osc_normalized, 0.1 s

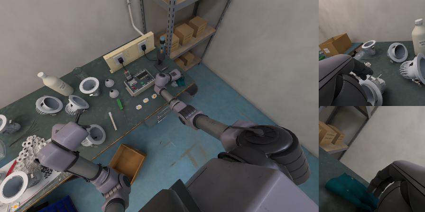R 546 -487 784, -1 -41 -91, 0 -91 41, 39, tips 15 21 123, 23 74 125, 5 75 125, -13 74 121, -34 75 109. L 538 234 996, 28 -3 -96, -57 -81 -14, 96, tips 15 12 123, 26 -105 124, 5 -106 125, -16 -106 122, -40 -102 103. Base. Camera 204 -35 1526, 28 -23 -93, -62 -78 0

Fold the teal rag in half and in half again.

[0.000, 0.000, 0.000, 0.000, 0.000, 0.000, -0.03, 0.000, 0.000, 0.000, 0.000, 0.000, 0.000, 0.000, 0.000, 0.000, 0.000, 0.000, 0.000, 0.000, 0.000, 0.000, 0.000, 0.000, 0.000, 0.000, 0.000, 0.000, -1.00, 0.000, 0.000, 0.000, 0.000, 0.000, 0.000, 0.000, 0.000, 0.000, 0.000, 0.000, 0.000, 0.000, 0.000, 0.000, 0.000, 0.000, 0.000]
